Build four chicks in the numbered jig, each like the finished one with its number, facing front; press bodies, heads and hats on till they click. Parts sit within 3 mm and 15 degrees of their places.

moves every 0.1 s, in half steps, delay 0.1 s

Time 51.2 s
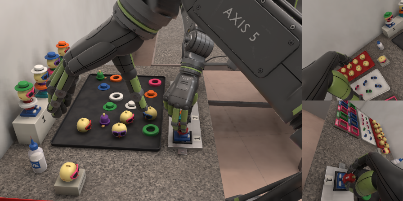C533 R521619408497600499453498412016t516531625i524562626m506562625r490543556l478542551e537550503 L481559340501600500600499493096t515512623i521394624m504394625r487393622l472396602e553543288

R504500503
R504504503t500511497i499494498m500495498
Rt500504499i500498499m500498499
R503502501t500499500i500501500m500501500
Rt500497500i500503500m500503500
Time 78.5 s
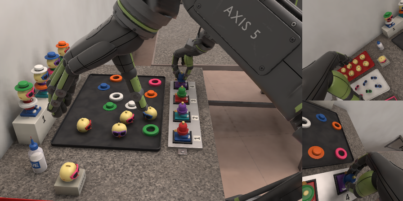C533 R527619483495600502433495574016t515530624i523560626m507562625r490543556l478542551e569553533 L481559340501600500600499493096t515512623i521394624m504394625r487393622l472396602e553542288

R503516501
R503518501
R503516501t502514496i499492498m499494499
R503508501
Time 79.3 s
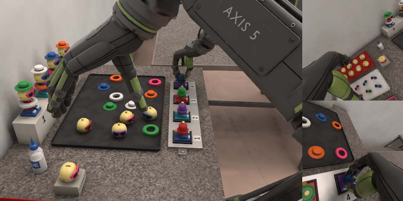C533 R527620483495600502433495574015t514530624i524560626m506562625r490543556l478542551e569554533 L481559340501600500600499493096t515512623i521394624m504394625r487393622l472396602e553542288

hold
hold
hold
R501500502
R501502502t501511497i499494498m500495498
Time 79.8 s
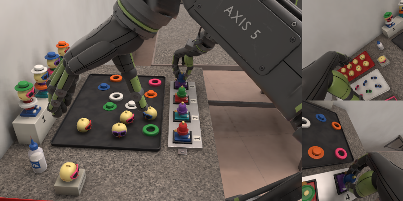C533 R527619483495600502433495574016t515530624i524560626m506562625r490543556l478542551e569553533 L481559340501600500600499493096t515512623i521394624m504394625r487393622l472396602e553542288

Rt500504499i500498499m500498499
R502500499t500499500i500501500m500501500
Rt500497500i500503500m500503500
Rt500495500i500505500m500505500
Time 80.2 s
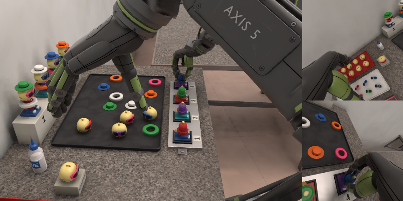C533 R527619483495600502433495574017t514529624i524561626m506563625r490543556l478542551e570554533 L481559340501600500600499493096t515512623i521394624m504394625r487393622l472396602e553542288

R503496501t500492500i500512499m500509500r500498503l500498504
R497492499t500495500i500509499m500507500r500498506l500499503
R479482494500490500500t501498500i500505500m500504500r500499504l501498506e493482499
R460476486499478498500t501496500i500505500m500505500r500500503l501499504
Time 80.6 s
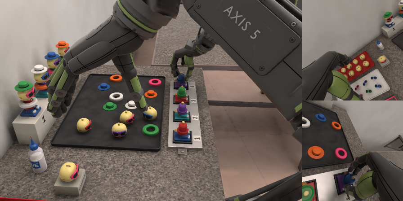C533 R527619483495600502433495574033t514522624i524571625m506571625r490541559l478540553e569553533 L481559340501600500600499493096t515512623i521394624m504394625r487393622l472396602e553542288

R444480481499470498500t501491500i500508500m500509500r500500502l500500503
R434486479502466499500l500500502
R430490479502464499500t500494500r500500502l500500502
R429494477500464500500r500500502
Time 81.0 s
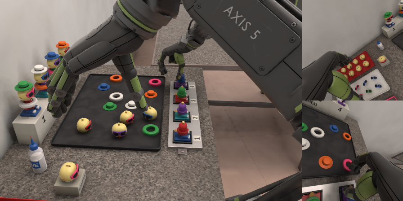C533 R516615479496600501419496559048t515516624i524578625m506579625r490541562l478540557e567549532 L481559340501600500600499493096t515512623i521394624m504394625r487393622l472396602e553542288

R430496479500464500500r500500502e478486486
R430496479500464500500r500500502l501500501
R430498479500464500500
R430500476499464498500r500499501
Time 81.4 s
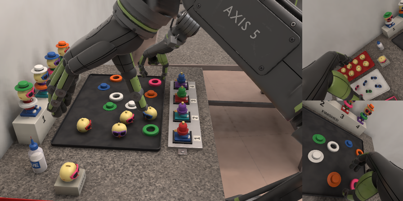C533 R500615475497600501406497535052t515513624i524580625m506580625r490541565l478539559e562547529 L481559340501600500600499493096t515512623i521394624m504394625r487393622l472396602e553542288

R431500478499464498500r500499501
R431500478500464500500
R431500478500464500500e467492474
R431500478499466498500e462488467
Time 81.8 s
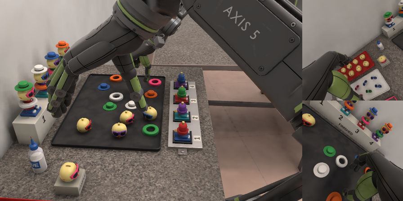C533 R484615470499600501400499509052t515513624i524580625m506580625r490540566l479539560e556546525 L481559340501600500600499493096t515512623i521394624m504394625r487393622l472396602e553542288

R435502481499468498500
R443502483500472500500
R468500489498482501500
R491498495
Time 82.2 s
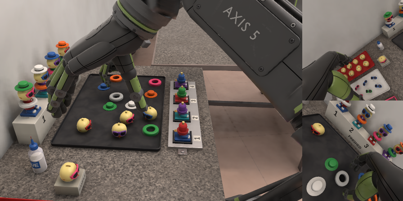C533 R470616465500600501401500485052t515513624i524580625m506580625r490540566l479539560e548545518 L481559340501600500600499493096t515512623i521394624m504394625r487393622l472396602e553542288

hold
hold
hold
hold
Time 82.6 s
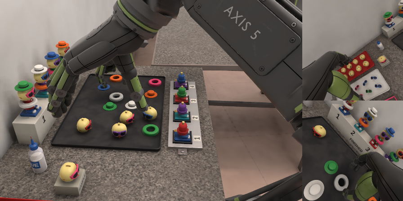C533 R468616464500600500402500482052t515513624i524580625m506580625r490540566l479539560e548545517 L481559340501600500600499493096t515512623i521394624m504394625r487393622l472396602e553542288

R503500501
R504500503
hold
hold
hold
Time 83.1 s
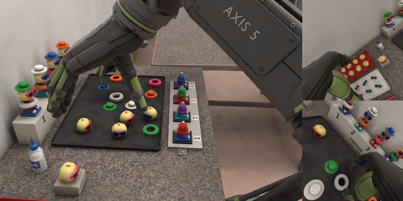C533 R468616465500600500402500482052t515513624i524580625m506580625r490540566l479539560e548545518 L481559340501600500600499493096t515512623i521394624m504394625r487393622l472396602e553542288

R503518501
R500536500
R500542500
R501538502
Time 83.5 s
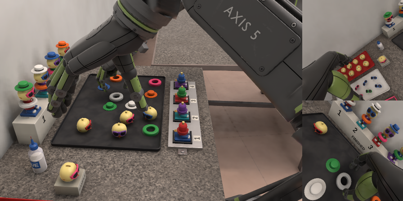C533 R468621465500600500402500482052t515513624i524580625m506580625r490540566l479539560e547548517 L481559340501600500600499493096t515512623i521394624m504394625r487393622l472396602e553542288

R503532501
R503524501
R503512501
hold
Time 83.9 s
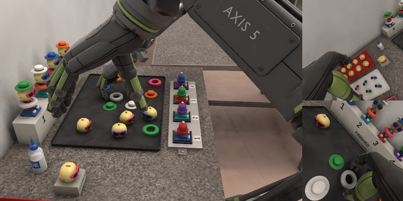C533 R468628465500600500402500482052t515513624i524580625m506580625r490540566l479539560e547552516 L481559340501600500600499493096t515512623i521394624m504394625r487393622l472396602e553542288

hold
Rt500505500i500495500m500495500
hold
R503500501t500505500i500495500m500495500
Rt499500500i500499500m500495500
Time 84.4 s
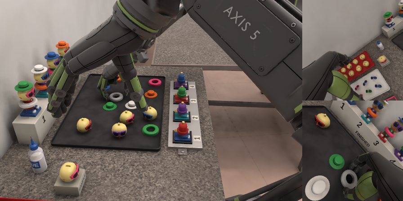C533 R468628465500600500402500482045t515516624i524576625m506576625r490540566l479539560e547552516 L481559340501600500600499493096t515512623i521394624m504394625r487393622l472396602e553542288

Rt500499500i500501500m500498500
Rt500504500i499498500r500500499
Rt501510499i499496500m500498499r500500497l500500498
Rt501514498i499494499m500496498
Rt501512498r500500497l501500497
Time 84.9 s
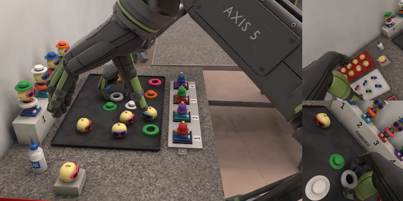C533 R468628465500600500402500482043t515517624i524575625m506575625r490540565l479539559e547552516 L481559340501600500600499493096t515512623i521394624m504394625r487393622l472396602e553542288

Rt501512498i500493499m500494499r500500497
Rl501501497
Rr500500497
Ri499493499r500500497l500500498
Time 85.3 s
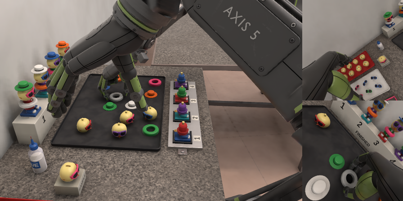C533 R468628465500600500402500482042t515518624i524575625m506575625r490540561l479540556e547552516 L481559340501600500600499493096t515512623i521394624m504394625r487393622l472396602e553542288

Rl500500498
R502494499r500501497l500500498
R506474495e498478501
R514450487500498500500l500501498e500468504
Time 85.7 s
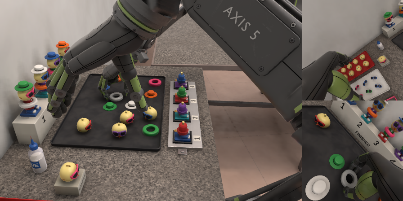C533 R469628464500600500402500482042t515518624i524575625m506575625r490540558l479540553e547552516 L481559340501600500600499493096t515512623i521394624m504394625r487393622l472396602e553542288

R529440473502496499500
R545442456502494499500r500501499
R555450444500492500500
R561464437500490500500
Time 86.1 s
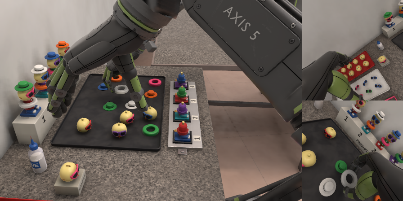C533 R475616457500600500402500479042t515518624i524575625m506575625r490541557l478541552e548546517 L481559340501600500600499493096t515512623i521394624m504394625r487393622l472396602e553543288

R563474434500490500500r499501499l500501499
R565480433500490500500
R565484433499492498500e482494482
R567488432499492498500e480492477
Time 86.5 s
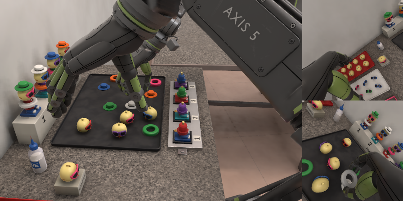C533 R489611443500600500404500472042t515518624i524575625m506575625r490542556l478542551e547544517 L481559340501600500600499493096t515512623i521394624m504394625r487393622l472396602e553543288

R567490432500490500500
R567496432500490500500
R567496432499490498500
R567498432499490498500
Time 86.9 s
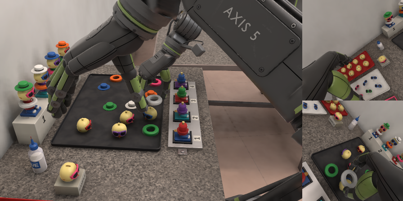C533 R503609427500600500406500465042t515518624i524575625m506575625r490542556l478542551e542544511 L481559340501600500600499493096t515512623i521394624m504394625r487393622l472396602e553542288

R565500433500490500500e467506447
R564500435500490500500e468504444
R557500443500492500500e473508449
R545502456497494499500e481510456
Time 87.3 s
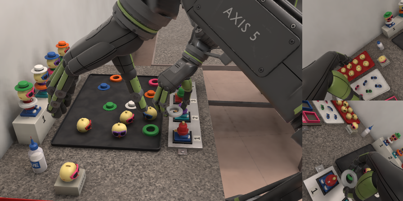C533 R516610413500600500409500459042t515518624i524575625m506575625r490542556l478542551e535545500 L481559340501600500600499493096t515512623i521394624m504394625r487393622l472396602e553542288

R526500476e490508476
hold
R504498503500500500500
hold
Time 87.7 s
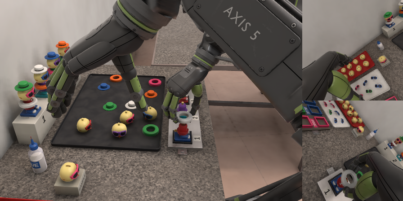C533 R521610408500600499410500457042t515518624i524575625m506575625r490542556l478542551e533547494 L481559340501600500600499493096t515512623i521394624m504394625r487393622l472396602e553542288

R503500501
R503512501501500502500
R504528503502500504500
R502534504
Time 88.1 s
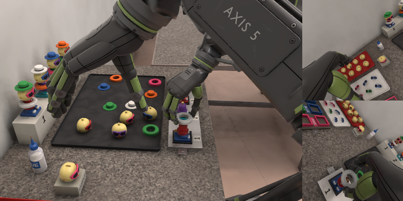C533 R521612408500600500410500457042t515518624i524575625m506575625r490542556l478542551e532548494 L481559340501600500600499493096t515512623i521394624m504394625r487393622l472396602e553542288

R502532504
R502524504
R503518501
R503508501
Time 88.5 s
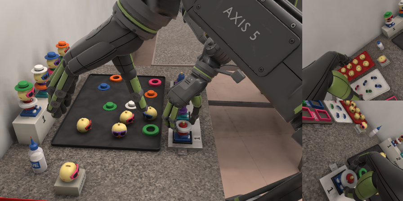C533 R521619409499600501410499457042t515518624i524575625m506575625r490542556l478542551e533553493 L481559340501600500600499493096t515512623i521394624m504394625r487393622l472396602e553542288

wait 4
R501498502
hold
hold
Rt500508499i499495499m500496499r500501500
Rt500503500i500498500m500498500r500501500
R502500504t500499500i500501500m500501500r500499500
Rt500497500i500504500m500503500r500499500
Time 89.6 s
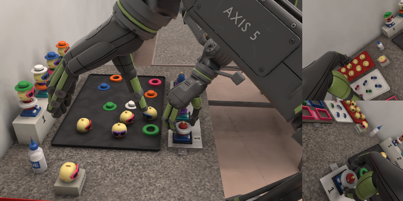C533 R521619408499600501410499457043t515517624i524575625m506575626r490543556l478542551e533554493 L481559340501600500600499493096t515512623i521394624m504394625r487393622l472396602e553542288

R503496501t500496500i500504500m500504500
R502490504t500497500i500503500
R494478514m500503500r500500503l500499501e503480512
R484468530500502500500i500501500r500499503l501498505e510468529
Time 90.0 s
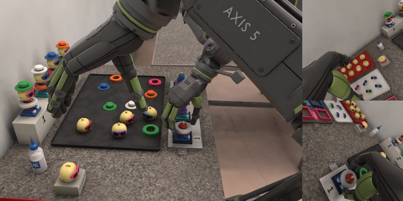C533 R521618409499600501410499457050t515513624i524579625m506579626r490542556l478542551e533553494 L481559340501600500600499493096t515512623i521394624m504394625r487393622l472396602e553542288

R470472552500504500500r500499507l500498504e522468554
R456484575500506500500l501498506e535478567
R450492585500508500500e541482571
R451494586498508501500r500500502l501499504e544482563
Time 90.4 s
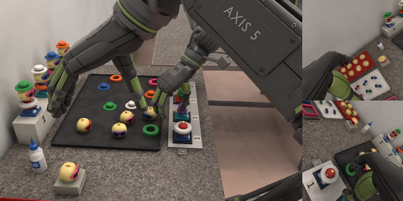C533 R513614421499600501408499460052t515513624i524580625m506580626r490541563l478539556e538548504 L481559340501600500600499493096t515512623i521394624m504394625r487393622l472396602e553542288

R450496585498508501500r500500502
R448496585500506500500r500500502
R450500585502506499500r500500502
R450500585500508500500
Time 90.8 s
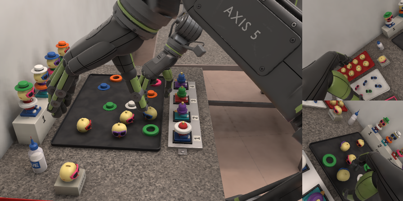C533 R502613440499600500406500465052t515513624i524580625m506580626r490541565l479539559e547544517 L481559340501600500600499493096t515512623i521394624m504394625r487393622l472396602e553542288

R450500585500508500500e534488533 Le499500503
R450498585500506500500e531488527
R452500584500506500500e526492521
R450500585500508500500e522494518
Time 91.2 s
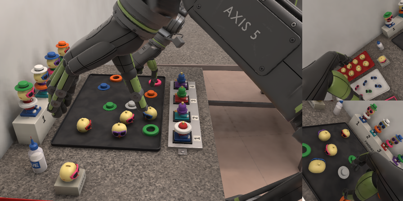C533 R490614458500600500405500470052t515513624i524580625m506580626r490540566l479539559e555542524 L481559340501600500600499493096t515512623i521394624m504394625r487393622l472396602e553542288

R450502585500508500500e514496511 Le498506501
R450502585500508500500e510494506
R451502582501508502500
R449500583501506502500
